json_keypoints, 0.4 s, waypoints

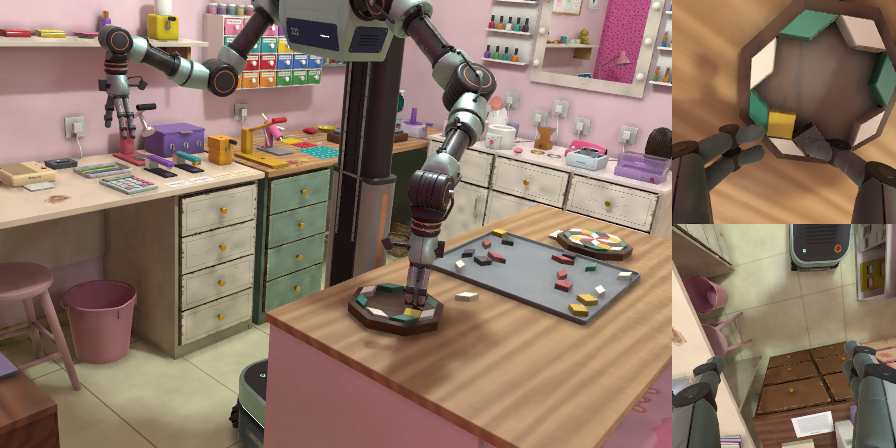R 552 -282 242, 0 0 -100, 0 100 0, 126, tips 0 -75 146, 12 74 147, -12 74 147. L 288 640 58, 0 1 -100, -77 -64 0, 39, tips 0 29 130, 12 -27 131, -12 -27 131. Base. Camera 1198 1449 629, -61 -72 -33, -78 62 8
{"right": {"points": [552.7, -281.7, 361.8, 552.5, -354.9, 241.9, 552.3, -208.8, 241.7], "thumb": [0.0, -74.9, 145.6], "index": [11.5, 73.7, 146.7], "middle": [-11.5, 73.7, 146.7]}, "left": {"points": [288.1, 638.7, 177.8, 265.3, 620.8, 57.7, 310.5, 658.3, 57.9], "thumb": [0.0, 29.2, 130.0], "index": [11.5, -26.7, 131.3], "middle": [-11.5, -26.7, 131.3]}, "base": [0.0, 0.0, 0.000]}

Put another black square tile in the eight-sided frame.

{"right": {"points": [552.3, -281.6, 361.9, 552.2, -354.9, 242.1, 552.1, -208.8, 241.8]}, "left": {"points": [249.8, 634.4, 183.2, 238.0, 606.5, 63.1, 261.8, 662.5, 63.2], "thumb": [0.0, 29.4, 129.0], "index": [11.5, -28.7, 131.2], "middle": [-11.5, -28.6, 131.2]}, "base": [-0.1, 0.1, 0.000]}
